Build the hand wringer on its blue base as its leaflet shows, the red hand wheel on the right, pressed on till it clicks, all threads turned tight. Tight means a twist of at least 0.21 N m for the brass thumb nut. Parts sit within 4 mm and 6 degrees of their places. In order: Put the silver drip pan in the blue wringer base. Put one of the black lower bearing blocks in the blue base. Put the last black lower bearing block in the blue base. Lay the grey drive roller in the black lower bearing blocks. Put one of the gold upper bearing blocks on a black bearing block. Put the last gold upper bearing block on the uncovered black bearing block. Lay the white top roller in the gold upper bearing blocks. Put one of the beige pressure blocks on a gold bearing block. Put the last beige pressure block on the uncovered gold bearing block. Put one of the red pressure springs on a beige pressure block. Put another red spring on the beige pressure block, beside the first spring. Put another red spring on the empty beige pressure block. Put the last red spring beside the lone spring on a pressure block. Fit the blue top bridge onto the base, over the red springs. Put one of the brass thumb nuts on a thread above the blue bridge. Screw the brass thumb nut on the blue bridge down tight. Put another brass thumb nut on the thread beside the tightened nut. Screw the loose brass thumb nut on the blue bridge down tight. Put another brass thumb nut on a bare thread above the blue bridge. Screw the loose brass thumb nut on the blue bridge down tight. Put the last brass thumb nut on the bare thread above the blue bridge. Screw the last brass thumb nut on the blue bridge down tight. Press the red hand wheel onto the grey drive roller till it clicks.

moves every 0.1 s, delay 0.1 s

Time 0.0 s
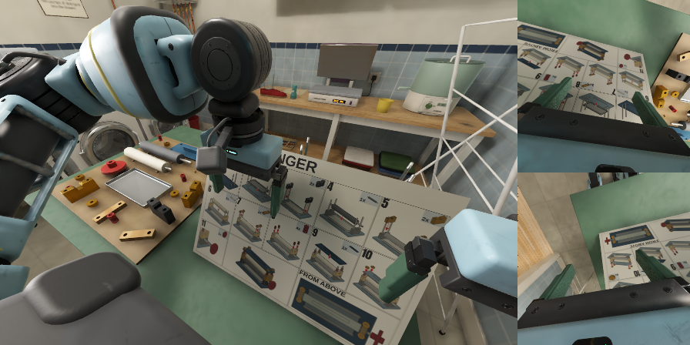C537 R552559260500600500412500547110e619518224 L496560304501600500411500546110e421519320 E528538

hold
R500498500e500502502 L500498500
R500493500e500507507 L500493500e503503503
R500487500e499507509 L500487500e504503504
R500482500e498502509 L500482500e505498503
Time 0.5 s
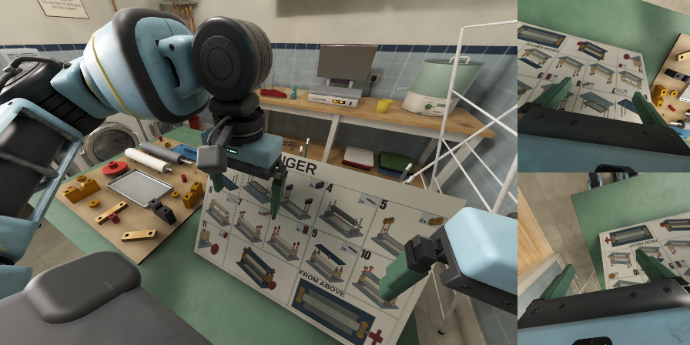C537 R553559261500600500412500547110e620521226 L496559304501600500411500546110e422521321 E528538

R499476500501500500500e497496508 L500476499501500500500e504490501
R499471500e495490507 L500470499e504485500
R500473499e496487504 L500472500e503484499
R500476499500500499500e496486502 L500476500e501483499
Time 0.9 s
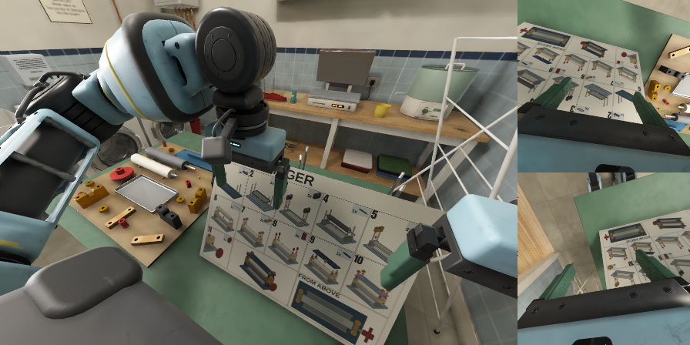C537 R554557263500600501412499547110e620529232 L498557307501600501411500546110e425527324 E528538

R500477500e496484501 L500477500e500481498
R500476500e496483499 L500476499501500500500e500481497
R500475500e496482498 L500476499e500481496
R500477500e496482497 L500477500e499480495
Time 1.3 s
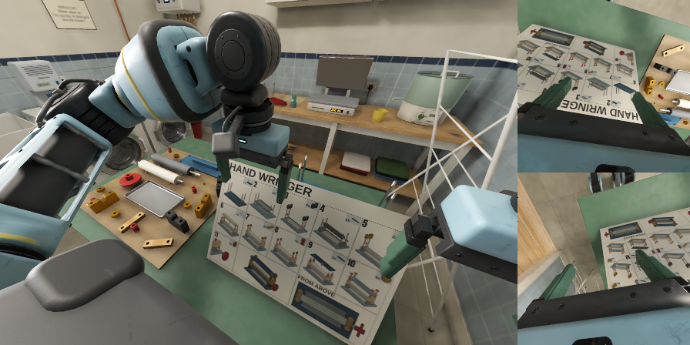C537 R556558267501600501412500547110e620534236 L499558310501600502411500546110e428530327 E528538

R499477500501500500500e496481496 L500476500e499479494
R499478499e496483495 L500478500e499481494
R500479499e495483494 L499479499e498482493
R500479500e494482492 L500479500e498481492
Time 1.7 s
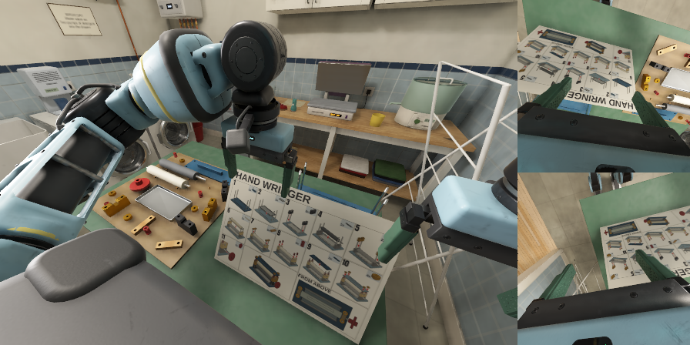C537 R558559272501600502412500547110e621537239 L502560316501600502411500546110e431533330 E528538

R500480500e493482491 L500480500e498482491
R500483501e493485490 L500484500e498484490
R501489501499500500500e493489489 L500489501499500500500e498488489
R501496501498500500500e494497493 L501497502e500498493
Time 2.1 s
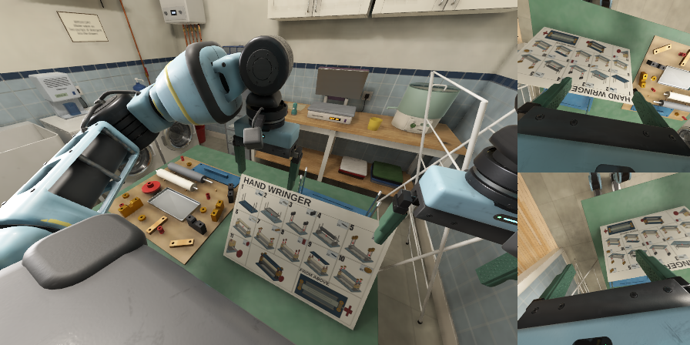C537 R563562281501600502412500547110e623541244 L507563324501600502411500546110e435536335 E528538

R501501502e497504498 L501502502499500501500e502505498
R500503501499500501500 L500504501
hold
R500497499 L500496499
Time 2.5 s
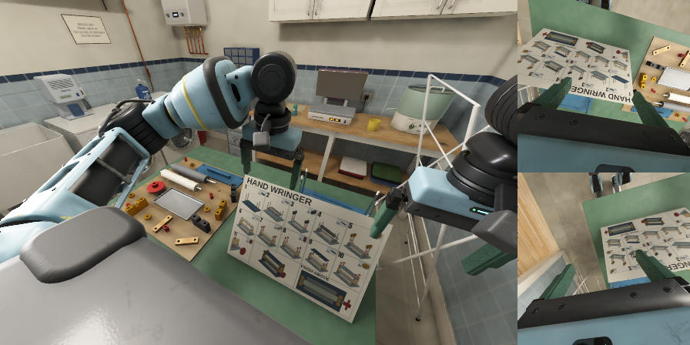C537 R565566284500600500412500547110e622545245 L508566328500600500411500546110e437540336 E528538

hold
E499501
E498506
E496509
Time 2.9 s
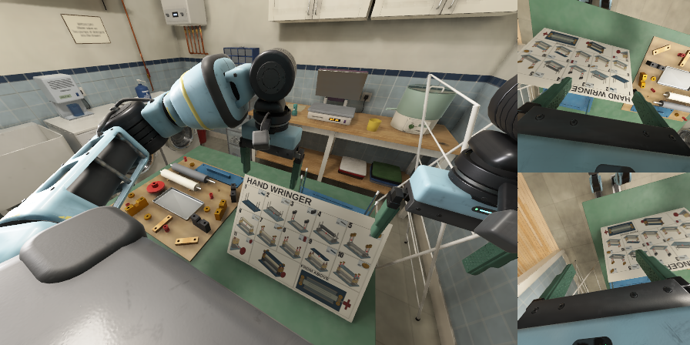C538 R565565284500600500412500547110e623544246 L508566328500600500411500546110e437539336 E528538

E497508
hold
hold
hold
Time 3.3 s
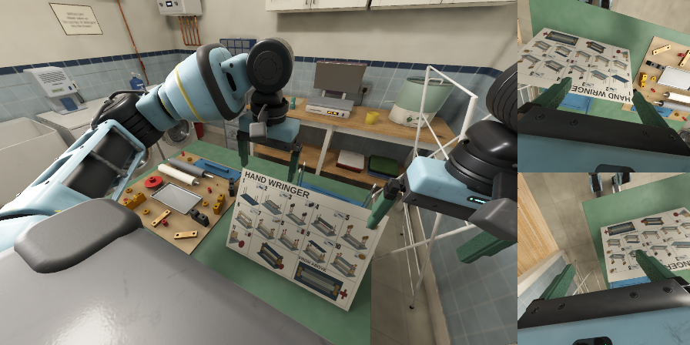C539 R564565285500600500411500546110e622544248 L507565328500600500411500545110e435539335 E527540

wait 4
L501500500500500499500
L502500500500501499500
L503500500499502498500
L505500500499502497500
L507501500499502496500
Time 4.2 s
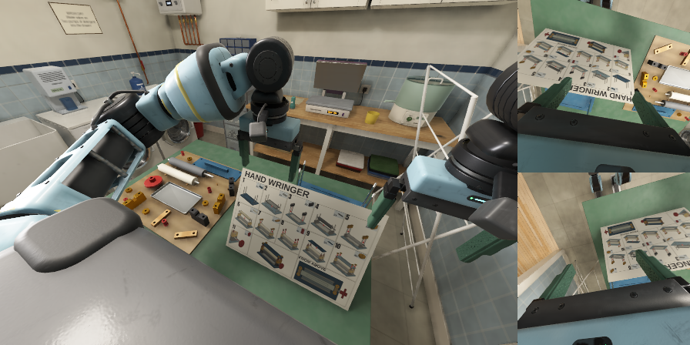C539 R564565285500600500411500546110e622544248 L508565328502600500411502546110e435539335 E527540

L509501500498503494500e501510501
L511501500498504493500e501513501
L512502501498505492500e501512501
L513501501498506491500e500512501
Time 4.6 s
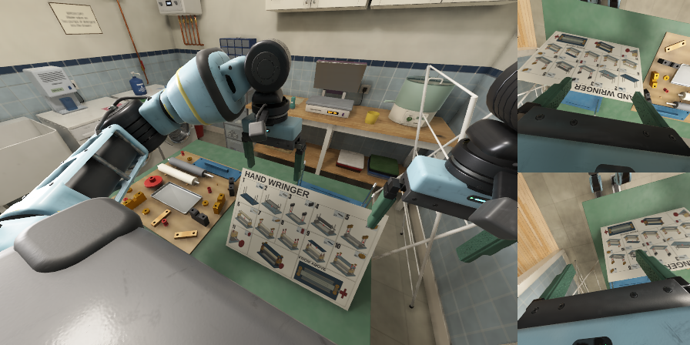C539 R564565285500600500411500546110e622544248 L512566328510599497414510550110e436543336 E527540

L514501502498506490500e500515501
L515500502498505489500e501516500
L517500502498506488500e501517500
L517499504499506487500e500518500
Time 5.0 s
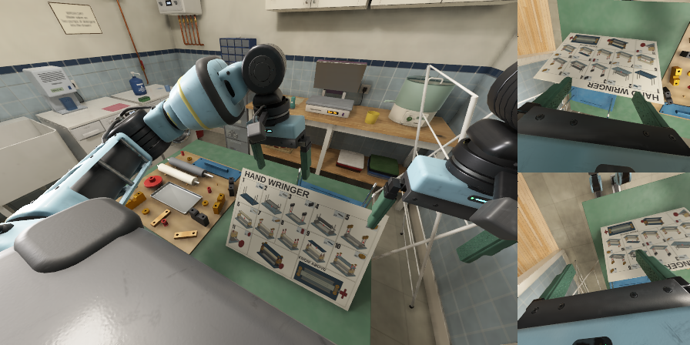C539 R564564285500600500411500546110e622543248 L518566329524597492421524556110e436549336 E527540

L517499506499506486500e499520499
L517497507499505484500e499521498
L517497509500505483500e498523497
L516497512500505483500e498525496
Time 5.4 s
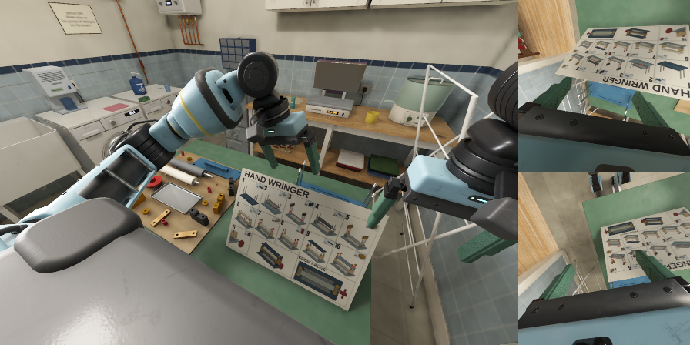C539 R564564285500600500411500546110e622543247 L525565331543590488433540562110e436557335 E527540

L515495515501504482500e498525495
L514495517503502481500e497527494
L511496521504501481500e496528493
L507495524505500481500e495528491
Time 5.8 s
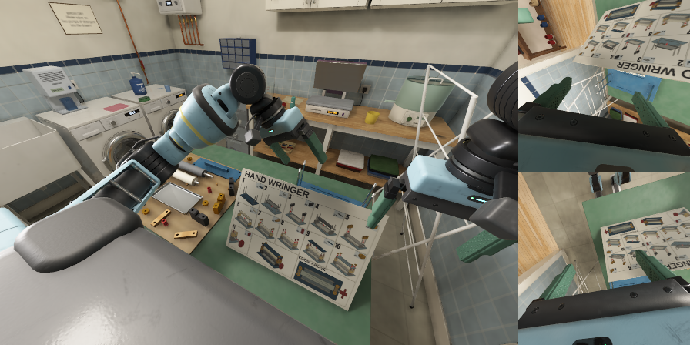C539 R564564285500600500411500546110e622544248 L531563337564576486450555566110e435568333 E527540

L504495528505499481500e494529489
L500497532507497481500e493530488
L495499537508494481500e492531486
L488501541509492482500e490531484
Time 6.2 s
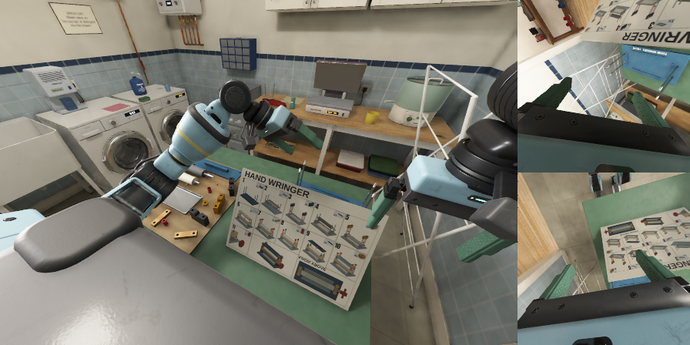C539 R564564285500600500411500546110e622544248 L533562349583555493465562571110e433580329 E527540

L482504544511490484500e490530481
L475508547512488486500e489530479
L467512549514485487500e487530477
L459518551515483490500e486530475
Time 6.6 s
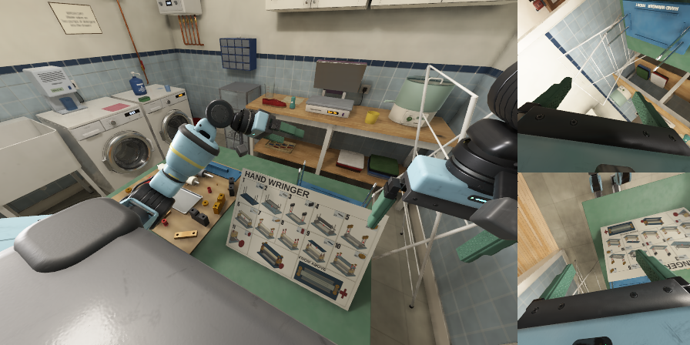C539 R564564285500600500411500546110e622543248 L525563368594533512469558575110e429593322 E527540

L451523552517480494500e486528473
L443528552521477500500e486526471
L438534548525475508500e486525470
L443533540527476515500e489521473
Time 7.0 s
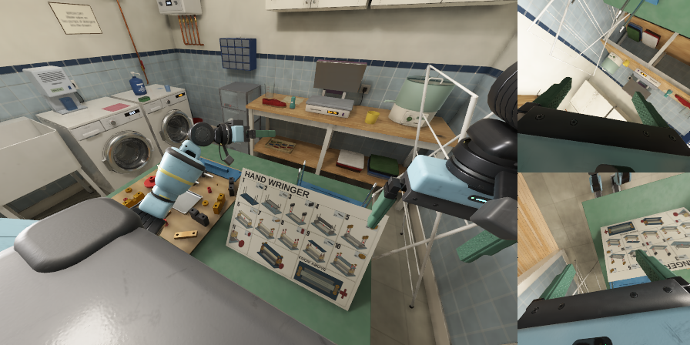C539 R564564285500600500411500546110e622543247 L504573391587518545451541577110e422605310 E527540

L456527528526479520500e493516478
L470518519525483522500e497511483
L481512512523487523500e500509488
L489506507523489524500
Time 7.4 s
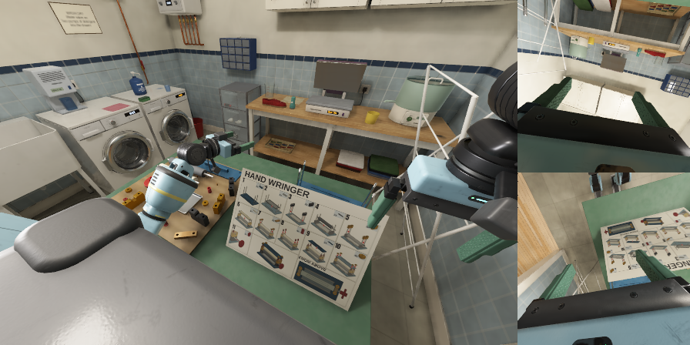C539 R564564285500600500411500546110e622543248 L484585404564514576424496565110e418612301 E527540

L495501503523491524500
L498495500523493524500
L502492498523494524500
L506489495524494524500e503504495
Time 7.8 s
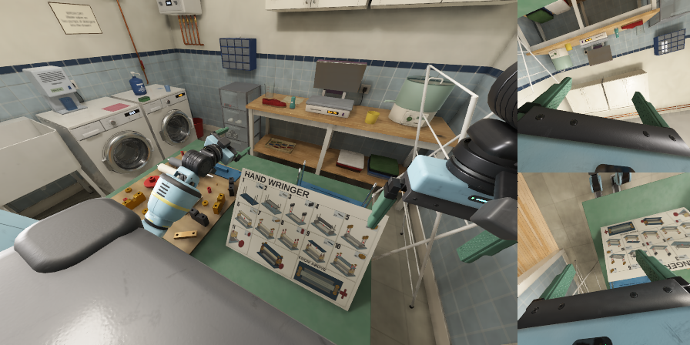C539 R564564285500600500411500546110e622543247 L480586406548507587426449545110e419615297 E527540

L510484493525495524500e502502497
L516479490527497525500e501500500
L522475487528499526500e502499504
L529470484530500527500e501496508
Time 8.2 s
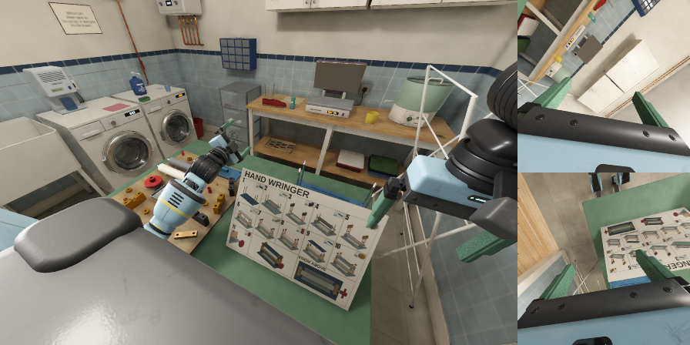C539 R564564285500600500411500545110e622543248 L484579403542490590450415514110e420616296 E527540

L538466480534502529500e501491514
L548463475537504530500e500485519
L554465470539506532500
L556469467541508534500
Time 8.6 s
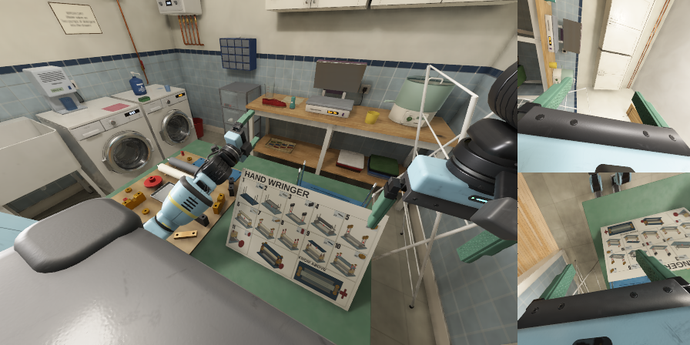C539 R564564285500600500411500546110e622543248 L500565395553468579490406468110e420612301 E527540

L553480466541509535500
L547492467540509534500
L538503471539508533500
L529514477537507533500
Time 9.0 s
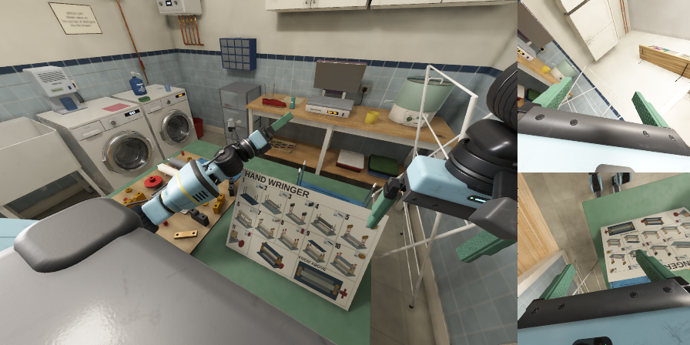C539 R564564285500600500411500546110e622543248 L524555380579463549524445420110e418599313 E527540

L519523483535506533500e489466518
L509530490533506533500e489469514
L500538498531506533500e487469511
L489543506528505533500e486468509
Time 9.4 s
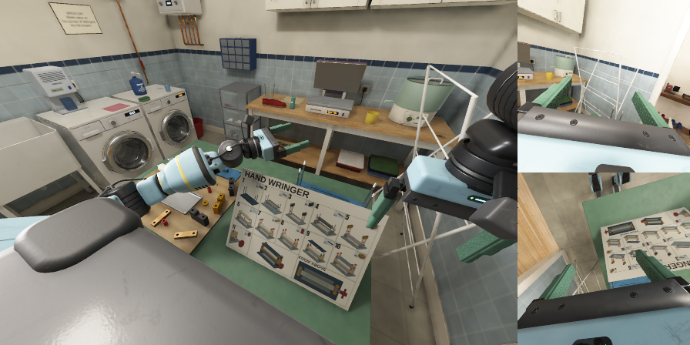C539 R564564285500600500411500546110e622543248 L534566372596491525527514405110e413582322 E527540

L478548514525504533500e485470506
L467551520521503533500e485472503
L456554524517503533500e485475501
L445553527513502533500e484477499
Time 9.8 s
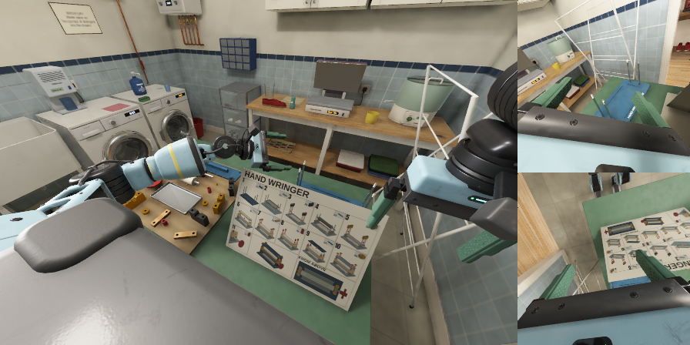C539 R564564285500600500411500546110e622543248 L526584377594525523507552415110e408573324 E527540

L434555527508501533500e484480497
L426550525504500532500e485482495
L420545522501500530500e485483494
L418541516499499528500e486486494
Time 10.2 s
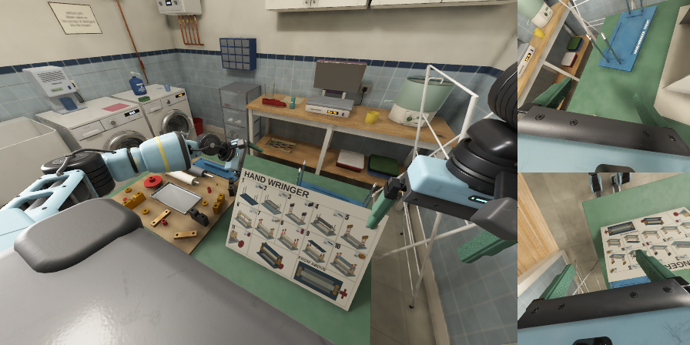C539 R564564285500600500411500545110e622543247 L499607388573562527478560423110e401565322 E527540

L419537511496499526500e487489494
L420529506495498524500e488490493
L424524501493498521500e489491493
L428518497493498518500e490492494
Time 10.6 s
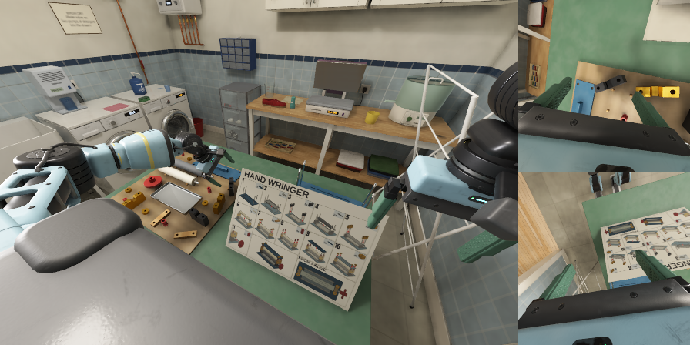C539 R564564285500600500411500546110e622544247 L464623393544586525458544421110e395559319 E527540

L433517493492498516500e491494494
L439512492492498514500e492495494
L445509490492498513500e493496494
L451508488493498511500e493497495
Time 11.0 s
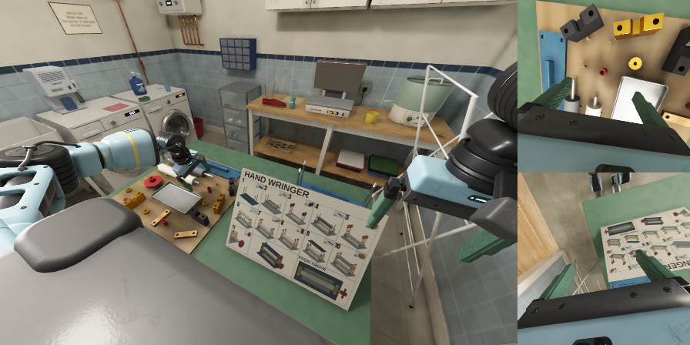C539 R564564285500600500411500546110e622543248 L435630392521597515452524416110e391556316 E527540

L457504489494498509500e493496495
L462503490494498508500
L468502490494498507500
L474501491495498505500
